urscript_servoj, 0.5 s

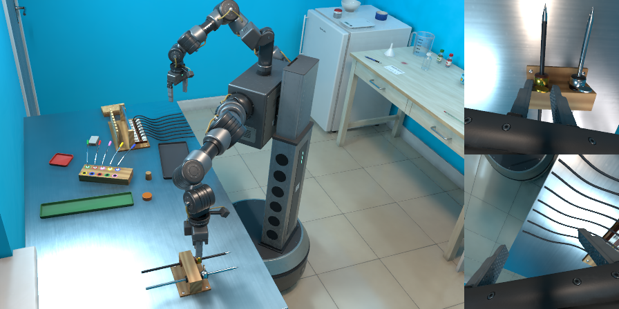R joints 137 -12 -121 93 -45 44 -160, 453 62 940, 0 0 -100, 0 100 0, 110. L joints 45 127 -98 52 -67 47 60, -128 836 886, 0 1 -100, -60 80 1, 29. Torso joints 559. Base. Camera -691 1789 2009, 36 -74 -56, -88 -47 5
servoj([2.3945, -0.2058, -2.1063, 1.6193, -0.7835, 0.7678, -2.7945]) # right
rq_move(0) # right
servoj([0.7924, 2.2190, -1.7179, 0.9100, -1.1668, 0.8269, 1.0558]) # left
rq_move(188) # left
set_torso([0.559])
set_base([0.000, 0.000, 0.0000])

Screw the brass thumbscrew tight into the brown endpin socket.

servoj([2.3931, -0.2069, -2.1068, 1.6193, -0.7833, 0.7662, -2.7939]) # right
servoj([0.8151, 2.1992, -1.7031, 0.8639, -1.2325, 0.8098, 1.9953]) # left
rq_move(255) # left
set_base([0.000, 0.000, -0.0002])
